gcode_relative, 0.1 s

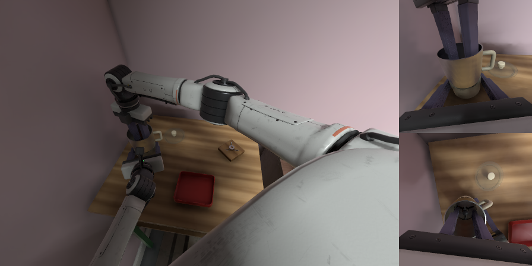R 618 -113 77, 1 0 -100, -86 -52 -1, 40. L 618 -113 25, 86 -31 -40, -33 -94 0, 85. Base. Head -35 46. Camera 135 -47 561, 57 -40 -72, -58 -82 0

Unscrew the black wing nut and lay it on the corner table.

T1 G91 G1 X0.6 Y-0.7 Z0.3 A0.3 B0.4 C-0.2 S0.0
T2 G91 G1 X0.0 Y0.0 Z0.0 A0.0 B0.0 C0.0 S75.3
